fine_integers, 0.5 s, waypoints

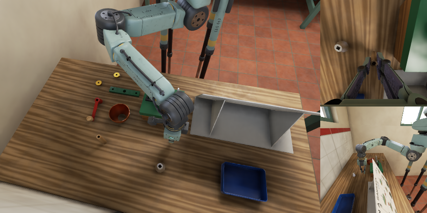R 723 3 78, 0 -1 -100, -100 2 0, 15. Base. Camera 932 11 725, -45 -11 -89, -19 98 -2
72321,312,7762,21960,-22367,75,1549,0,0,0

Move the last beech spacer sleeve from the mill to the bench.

72326,303,7517,21960,-22373,75,3266,-6,-3,0
